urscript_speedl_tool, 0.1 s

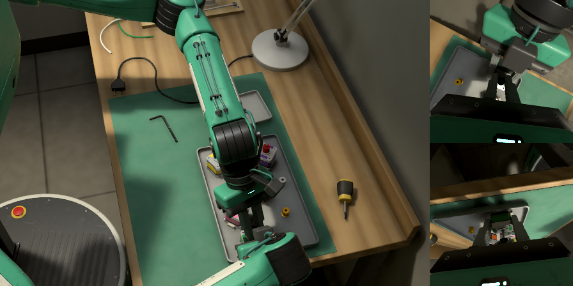R 95 1049 531, -17 82 55, -96 0 -29, 42. L 91 1008 545, 22 91 -36, -85 0 -53, 16. Base. Camera 1087, 1 80 60, 100 -1 0

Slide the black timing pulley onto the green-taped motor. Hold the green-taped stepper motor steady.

speedl(in_tool([0.000, 0.000, 0.000, 0.00, 0.00, 0.00]), a=5) # right
rq_move(171) # right
speedl(in_tool([-0.018, 0.000, 0.038, 0.00, 0.00, 0.00]), a=5) # left
rq_move(232) # left
set_base([0.000, 0.000, 0.00])
